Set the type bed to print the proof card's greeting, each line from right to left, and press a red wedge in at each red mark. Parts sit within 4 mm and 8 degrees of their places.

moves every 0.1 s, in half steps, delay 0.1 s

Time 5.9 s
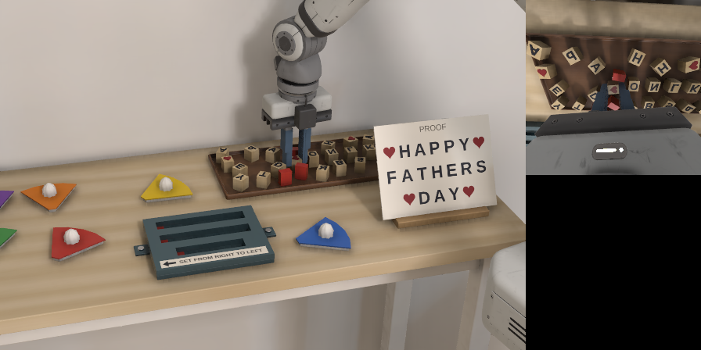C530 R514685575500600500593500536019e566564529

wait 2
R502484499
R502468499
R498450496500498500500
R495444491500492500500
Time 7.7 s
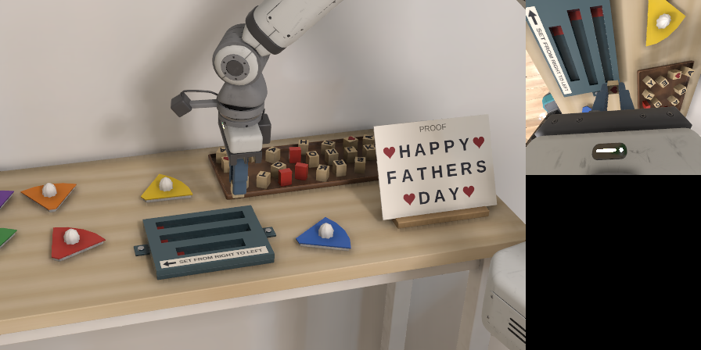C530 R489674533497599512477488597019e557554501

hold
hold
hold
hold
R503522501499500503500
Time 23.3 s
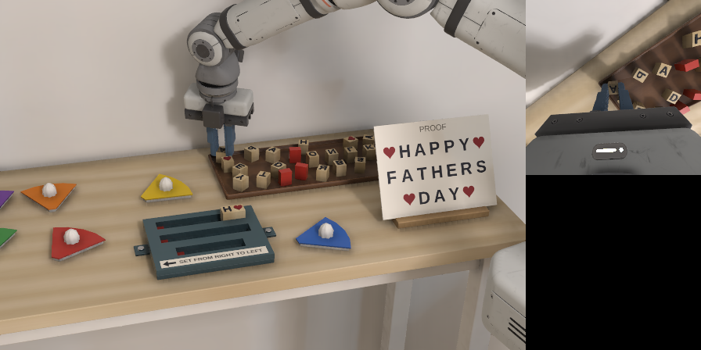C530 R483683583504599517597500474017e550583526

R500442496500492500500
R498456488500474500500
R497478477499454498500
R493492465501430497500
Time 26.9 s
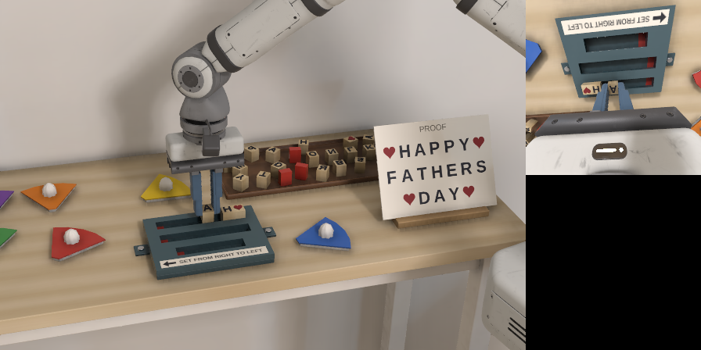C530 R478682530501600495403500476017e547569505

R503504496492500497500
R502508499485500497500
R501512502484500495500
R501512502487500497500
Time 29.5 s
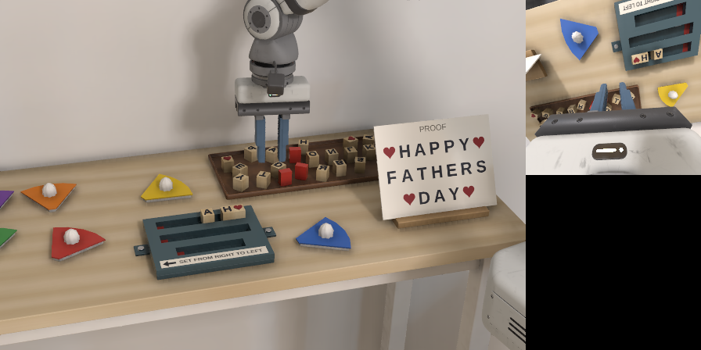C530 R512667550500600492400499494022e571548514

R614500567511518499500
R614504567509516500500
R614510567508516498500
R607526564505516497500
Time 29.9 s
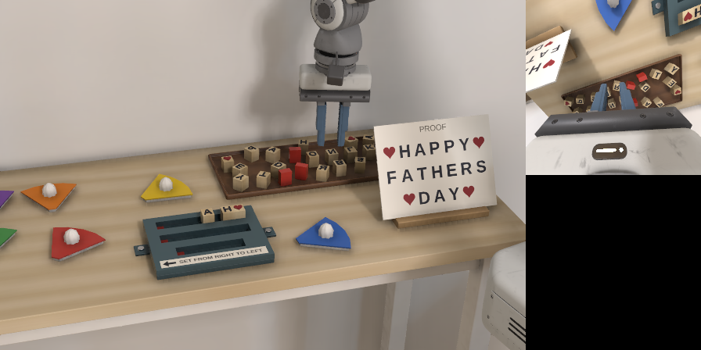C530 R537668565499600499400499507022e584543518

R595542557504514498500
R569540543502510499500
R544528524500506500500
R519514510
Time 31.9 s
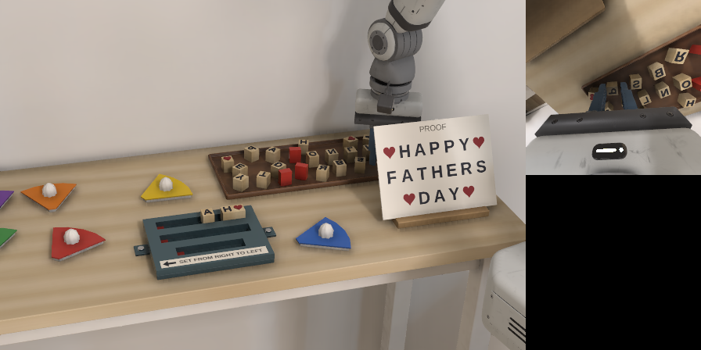C530 R553685575500600499401500516026e585551531

R500500500500500500474
hold
hold
hold
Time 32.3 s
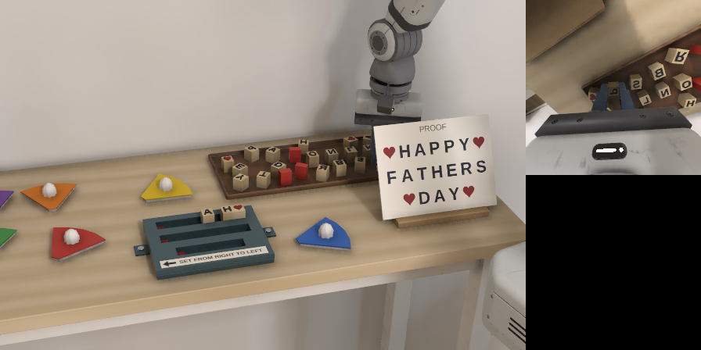C530 R553685575500600499401500516019e585551531

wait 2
R500486500
R500468500
R498442496
R492422493500504500500
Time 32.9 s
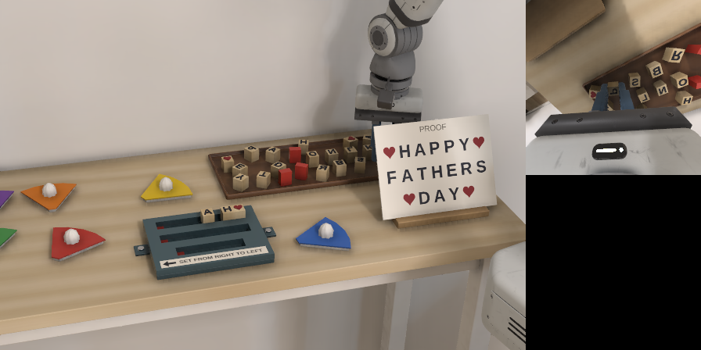C530 R553681575500600499401500516019e588547528

R473416482500512500500
R449420470500522500500
R422442453500532500500
R402466441500540500500
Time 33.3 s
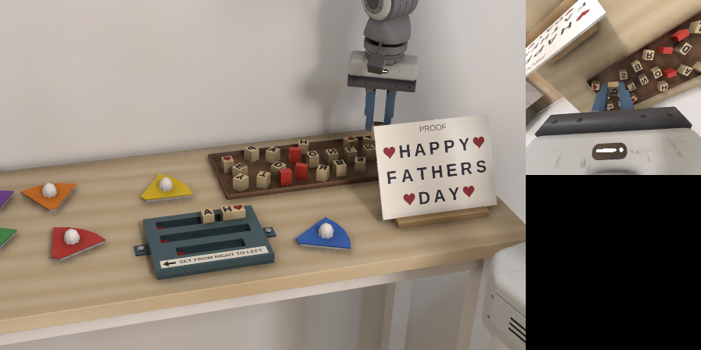C530 R543662569500600500405500531019e588540517

R391486437500546500500
R388498436501546502500
R390500435502546504500
R390500435505546504500
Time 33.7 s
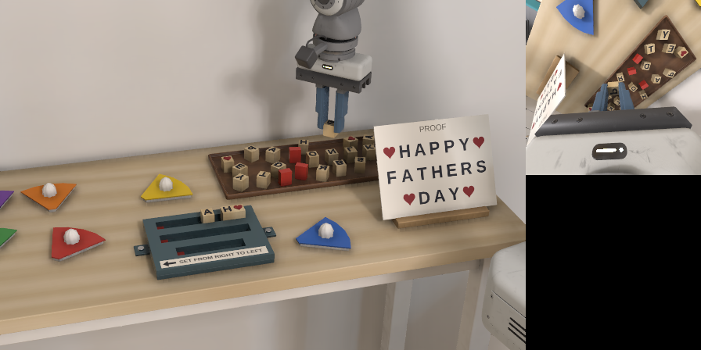C530 R522661557500600501418500558019e577543511

R388502436507548505500
R388506436507548505500
R389520438505546506500
R391536437505546506500
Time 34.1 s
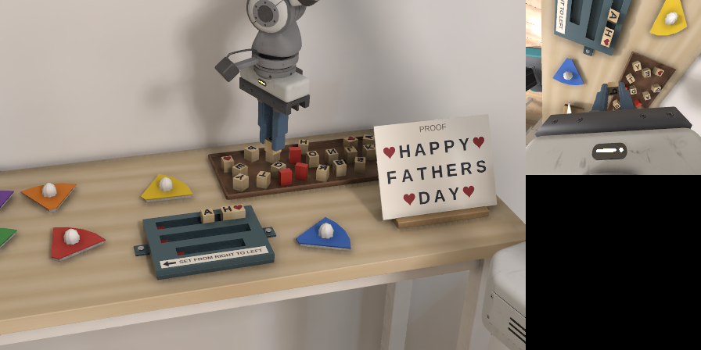C530 R494663541499600507447494585019e564550504

R395554442506544508500
R407560447506538508500
R433550462503528505500
R459532478502518504500
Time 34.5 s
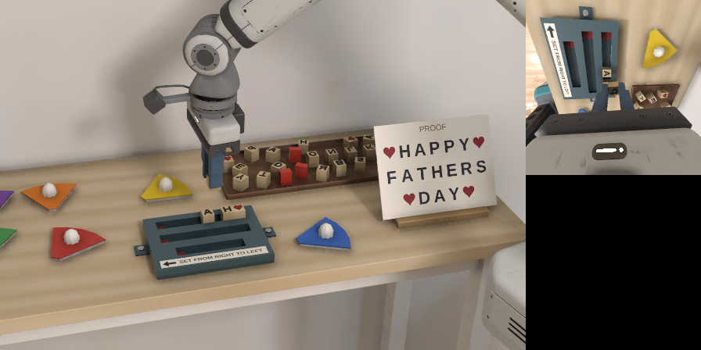C530 R476673530498599511471488595019e549563499

R484514490
hold
R500500500
hold
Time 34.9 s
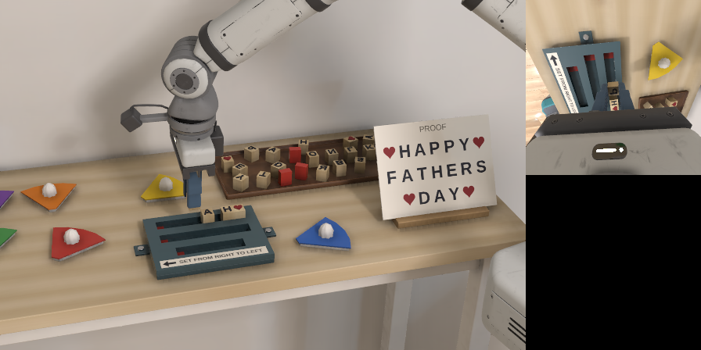C530 R472676529497599512476488596019e548565499

R501502502
R503514501
R503526501
R503528501
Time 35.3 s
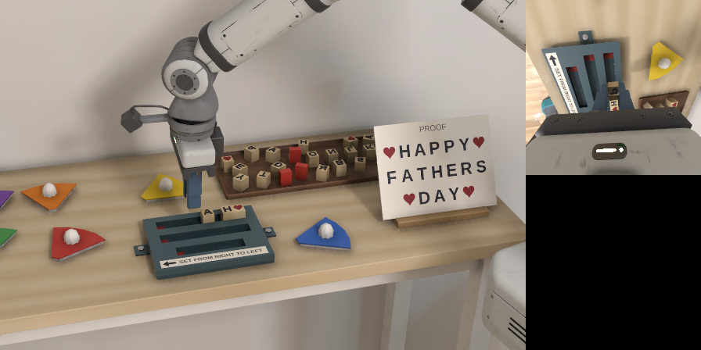C530 R473679529497599512476488596019e547566499

R500522500
R500514500
R499508498
R503502496498500501500
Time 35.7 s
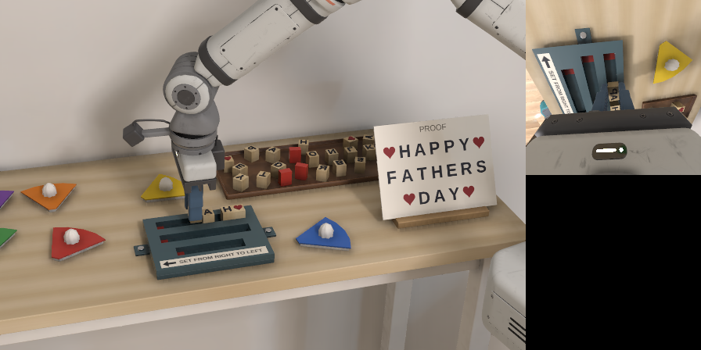C530 R473682529497599512476488596019e546568499

R503500494496500500500
R502504499490500498500
R504508500487500496500
R511508503487500496500
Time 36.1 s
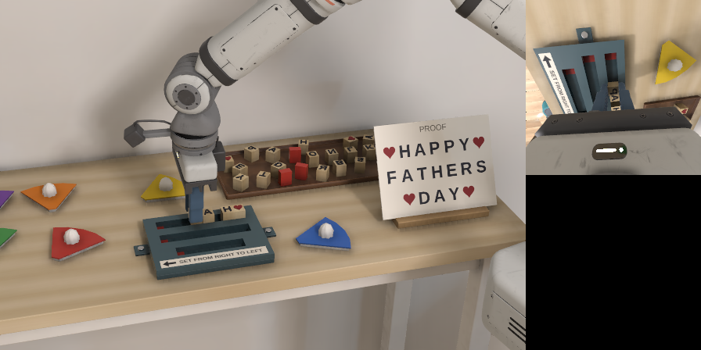C530 R473683529498600507476493597019e545569501

R514506506487500497500
R516502505
R516500505497500499500
R510502502
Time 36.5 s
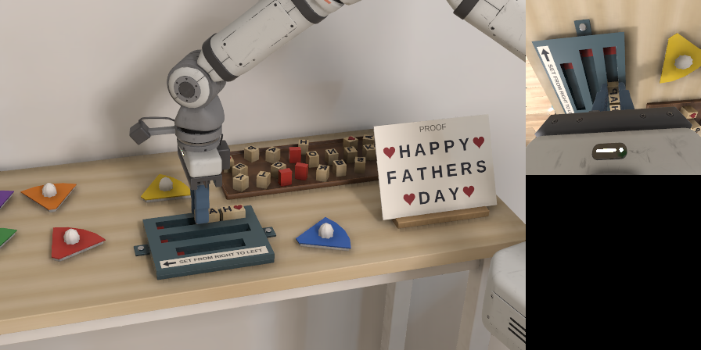C530 R476684530500600500476500597019e547569504

R503504501
R503504501
hold
hold
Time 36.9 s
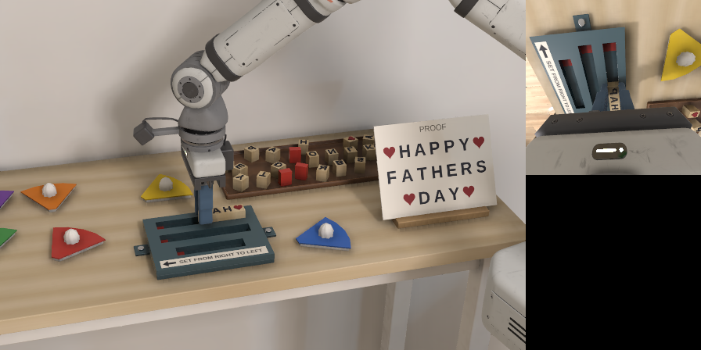C530 R477685530500600500476500597019e546569504

R500500500
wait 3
R500500500500500500510
R500500500500500500509
hold
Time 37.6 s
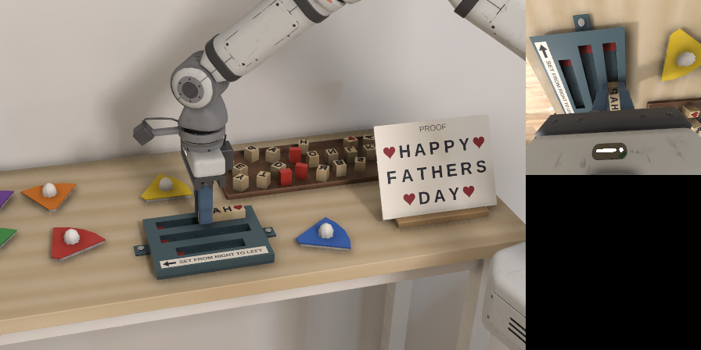C530 R476685530500600500476500597019e546570504

hold
hold
hold
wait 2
R503486501
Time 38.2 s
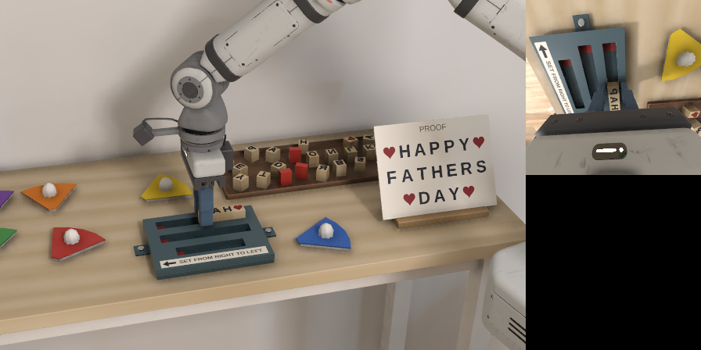C530 R477685530500600500476500597028e546570504

R504470503500502500500
R505452509501506502500
R507444521501512502500
R517458550498528505500
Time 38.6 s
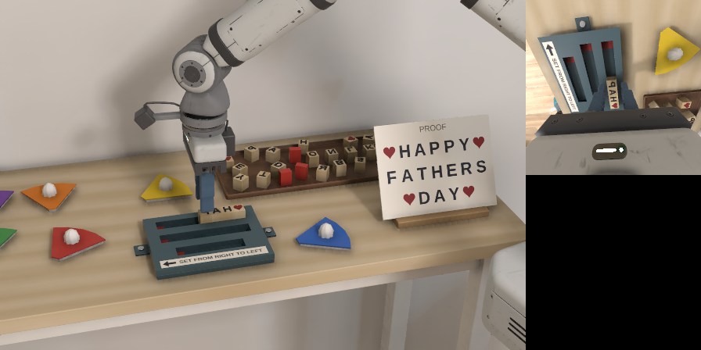C530 R478676532499600500480500598028e550564504

R525480579498546510500
R534494604499560512500
R537498620502568512500
R540500626505572513500
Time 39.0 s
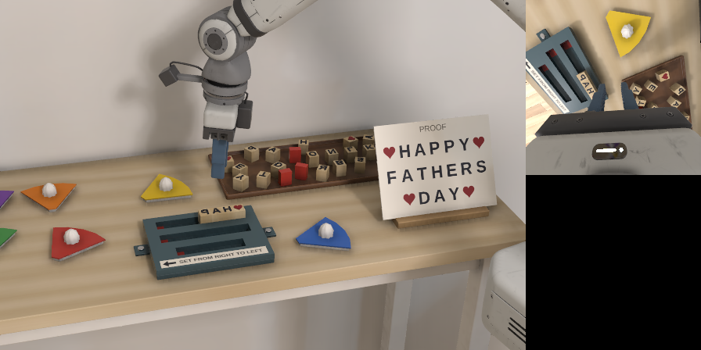C530 R484673553491600502523500597028e557562514

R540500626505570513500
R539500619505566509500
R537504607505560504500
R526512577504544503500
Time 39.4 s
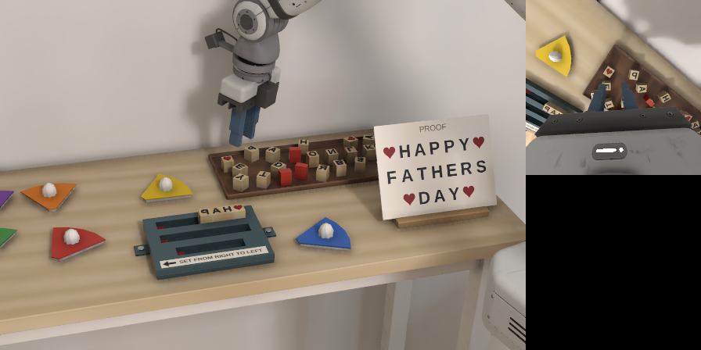C530 R493674579488599511567500574028e562564525

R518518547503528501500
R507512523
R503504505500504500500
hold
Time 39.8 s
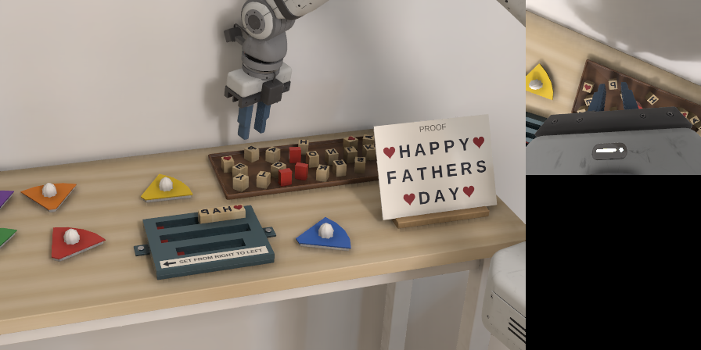C530 R495676585489599513576500565028e562567528

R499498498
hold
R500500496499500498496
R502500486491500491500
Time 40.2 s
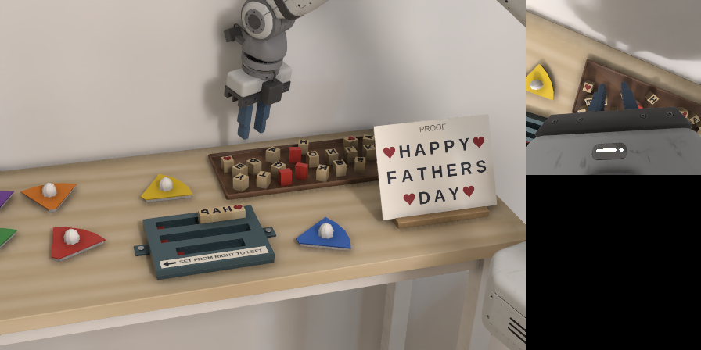C530 R495676585490599512576500565027e562567528

R503500476484500486500
R504500473483500484500
R503500476486500487500
R502500486
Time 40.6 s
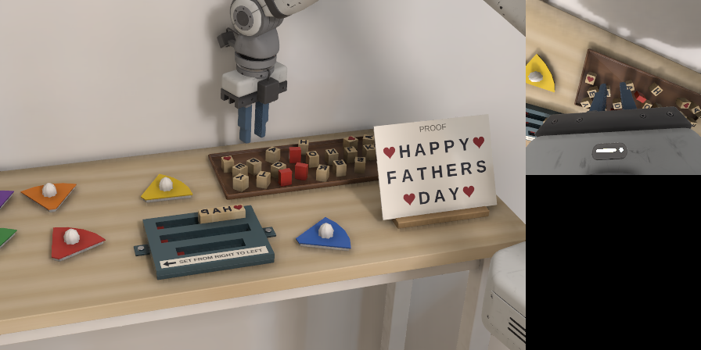C530 R496676580500600501576500565024e559571528

R500500496497500499500
hold
hold
R502498499500488500504
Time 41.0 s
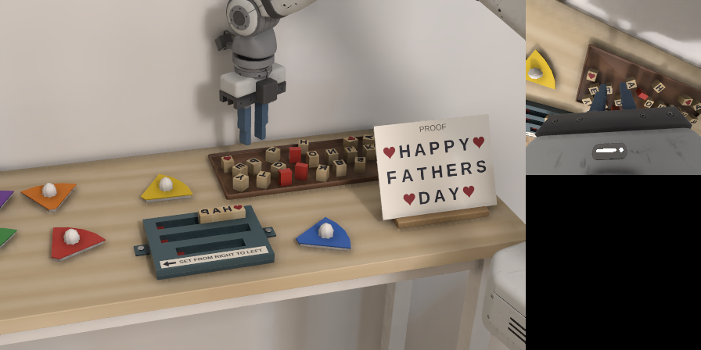C530 R496676579500600500576500565024e559571528

R501498497500474500500
R501498493500450500500
R500500487500428500500
R499500485500414500500
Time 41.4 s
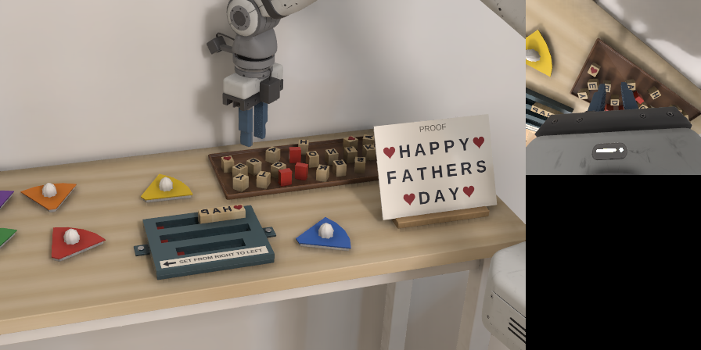C530 R496676577500600500541500591028e559570528

R501500484500406500500
R501500484501402497500
R501500484502402499500
R500500487500408500500
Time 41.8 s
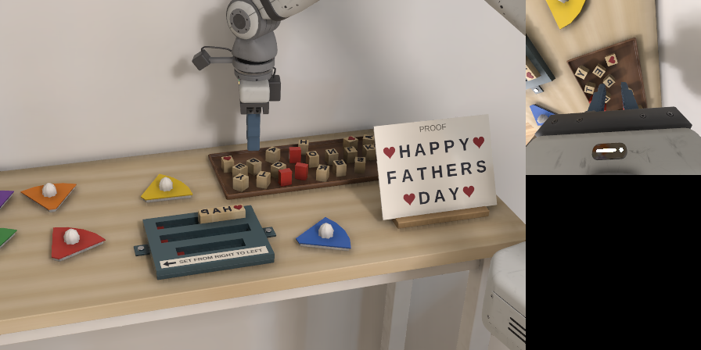C530 R496676574500600500470500595028e559569526

R501498488500420500500
R500498491500442500500
R499500494500464500500
R501500497499482498500
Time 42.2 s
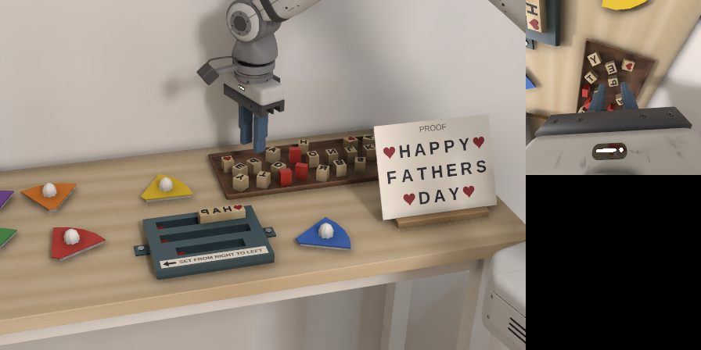C530 R496676572500600500436500577028e559568525

hold
hold
R501506502
R501516502501500502500
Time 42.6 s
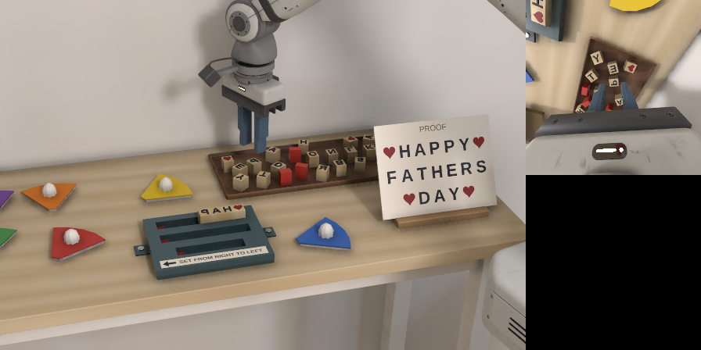C530 R496677572500600500436500577028e559568525

R501528502
R502534499500498500500
R502534499
R500528500
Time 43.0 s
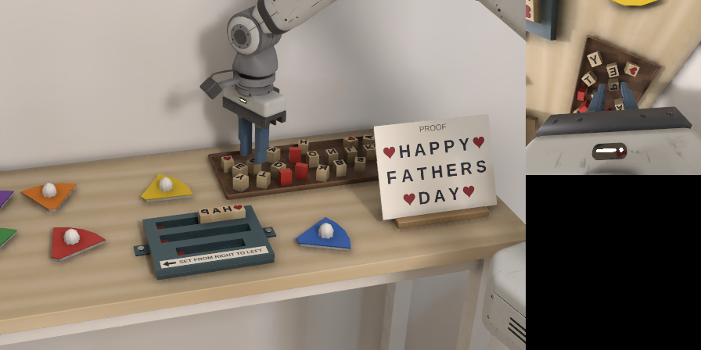C530 R496684572500600500435500576028e557571526

R500514500
R500504500
hold
hold
R500500500500500500472
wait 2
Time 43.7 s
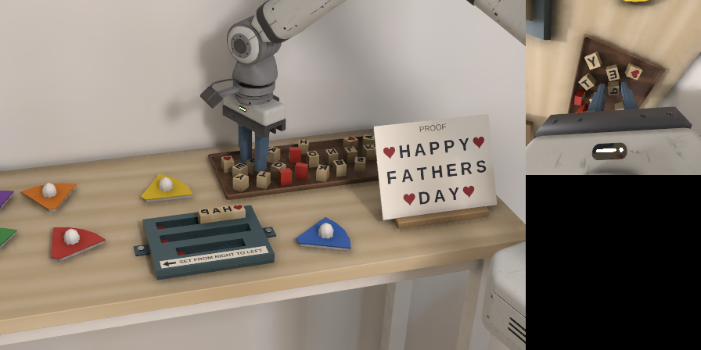C530 R496685573500600500435500576027e557572527

hold
hold
hold
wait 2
R500486500
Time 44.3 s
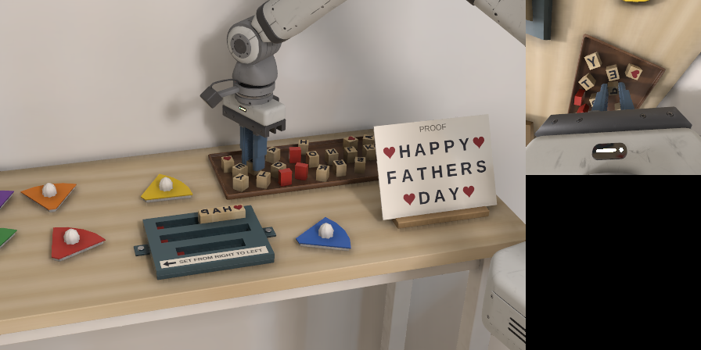C530 R496685573500600500435500576019e557572527

R502470499
R501450497
R495442491500502500500
R484456472503510501500
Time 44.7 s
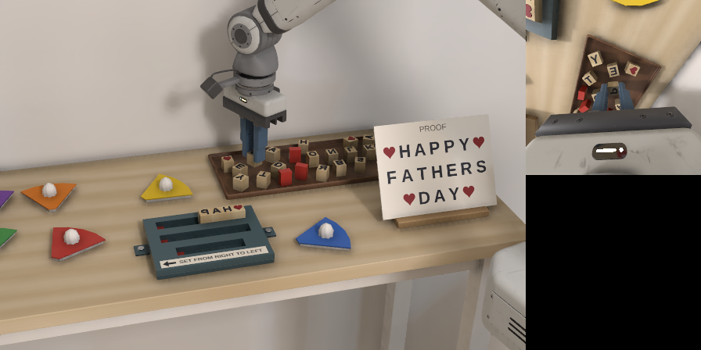C530 R496678572500600500435500576019e559567525

R472476449505516502500
R457492421508522503500
R447498401508528503500
R441500391506532503500
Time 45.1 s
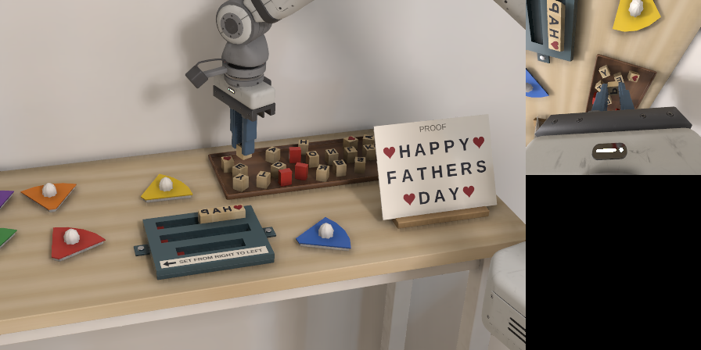C530 R487673556499600506449495586019e556563514

R439500390507534505500
R442500397507532505500
R450504407505528506500
R462510432503520505500
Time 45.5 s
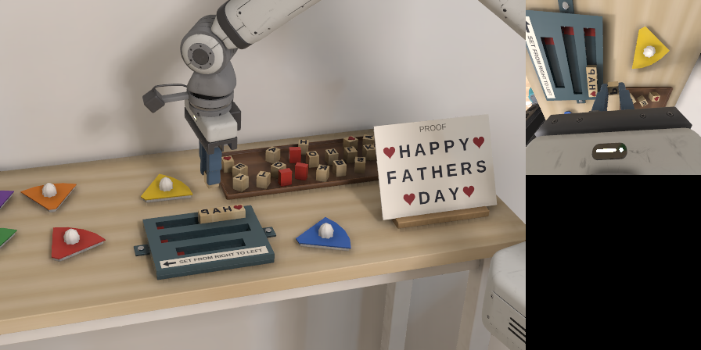C530 R476674536498599511468489594019e550564501

R476516458499512503500
R490512480498506501500
hold
hold
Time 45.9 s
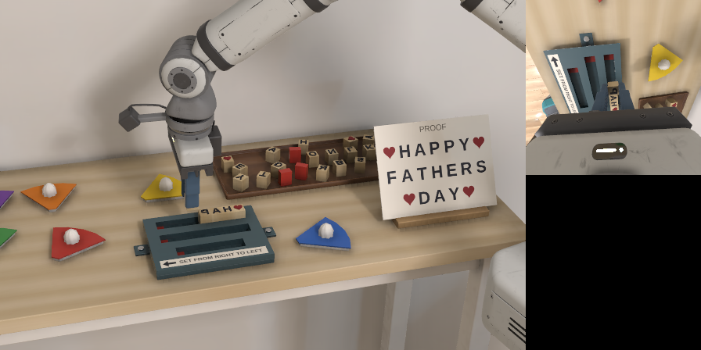C530 R471676528497599512476488596019e547565499

hold
R499514503
R499526503
R501528502
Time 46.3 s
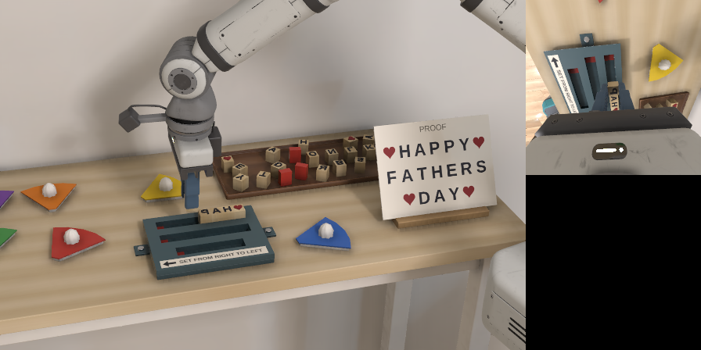C530 R471679528497599512476488596019e546567499

R500522500
R500514500
R500506500
R503502496
